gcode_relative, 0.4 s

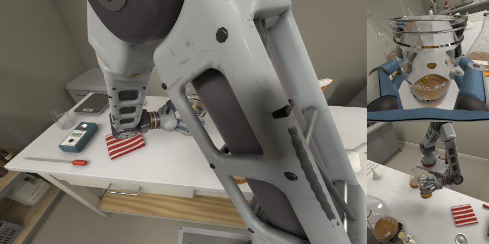R 675 199 186, 53 -81 -24, -84 -46 -29, 78, tips 18 -46 146, 18 48 147, -18 50 146, -18 -47 146. Camera 264 198 528, 73 7 -68, 10 -100 0

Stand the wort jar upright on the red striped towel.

G91 G1 X-0.4 Y91.5 Z-11.4 A-5.6 B6.2 C12.1 S63.2
